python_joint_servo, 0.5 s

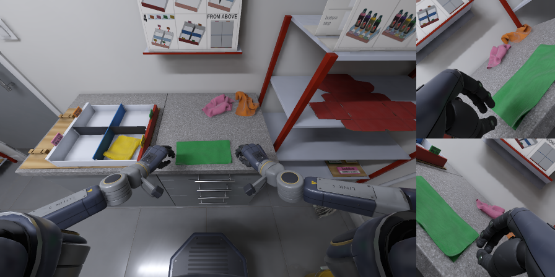R joints 70 74 -133 121 -27 -38 96, 436 -136 83, 41 18 -89, 82 36 45, 0, tips 16 42 121, 23 57 124, 6 55 123, -10 40 64, -21 39 58. L joints 87 64 -130 121 -18 -26 73, 431 160 80, 42 -19 -89, -81 36 -46, 10, tips 15 -34 125, 24 -59 125, 6 -59 125, -10 -41 66, -21 -39 59. Torso joints 649. Base. Head 0 52. Camera 108 0 633, 61 0 -79, 0 -100 0
right.servo_j([1.224, 1.288, -2.318, 2.120, -0.476, -0.672, 1.684])
right.gripper.move(0.000)
right.move_thumb(0.016, 0.042, 0.121)
right.move_index(0.023, 0.057, 0.124)
right.move_middle(0.006, 0.055, 0.123)
right.move_ring(-0.010, 0.040, 0.064)
right.move_little(-0.021, 0.039, 0.058)
left.servo_j([1.517, 1.124, -2.266, 2.110, -0.314, -0.450, 1.277])
left.gripper.move(0.010)
left.move_thumb(0.015, -0.034, 0.125)
left.move_index(0.024, -0.059, 0.125)
left.move_middle(0.006, -0.059, 0.125)
left.move_ring(-0.010, -0.041, 0.066)
left.move_little(-0.021, -0.039, 0.059)
torso.move(0.649)
base.move(0.000, 0.000, 0.000)
head.move(0.000, 0.908)

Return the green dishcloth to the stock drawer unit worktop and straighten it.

right.servo_j([1.373, 1.162, -2.375, 2.072, -0.756, -0.530, 1.734])
right.gripper.move(0.034)
right.move_thumb(0.015, 0.020, 0.124)
right.move_index(0.024, 0.073, 0.125)
right.move_middle(0.006, 0.073, 0.125)
right.move_ring(-0.010, 0.040, 0.066)
right.move_little(-0.021, 0.039, 0.060)
left.servo_j([1.339, 1.279, -2.204, 2.069, -0.151, -0.392, 1.290])
left.gripper.move(0.014)
left.move_thumb(0.015, -0.032, 0.124)
left.move_index(0.024, -0.061, 0.125)
left.move_middle(0.006, -0.062, 0.125)
left.move_ring(-0.010, -0.040, 0.066)
left.move_little(-0.020, -0.039, 0.060)
